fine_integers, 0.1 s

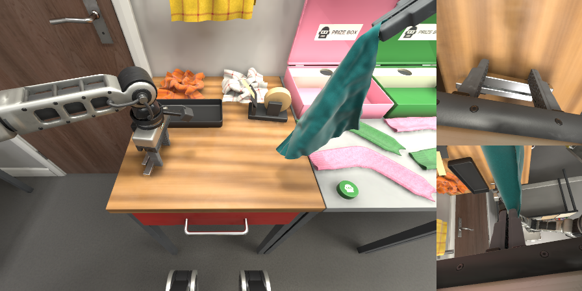R 386 -216 1147, 0 71 -71, -100 -5 -5, 2. L 430 155 817, 0 0 -100, -99 12 0, 60. Base. Head 0 52. Camera 115 0 1248, 62 0 -79, 0 -100 0
38625,-21561,114735,-18151,16857,6969,172,43011,15467,81653,-20771,23545,6,6025,0,0,0,4,9076

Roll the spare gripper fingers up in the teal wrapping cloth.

38622,-21564,114737,-18153,16852,6969,0,43013,15375,82022,-20819,23502,2,6025,0,0,0,4,9081
